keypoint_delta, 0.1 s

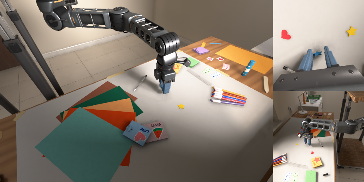R 127 439 460, 9 100 3, 25 0 -97, 36. Camera 468, -1 71 71, 100 2 0

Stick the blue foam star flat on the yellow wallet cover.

R501493503
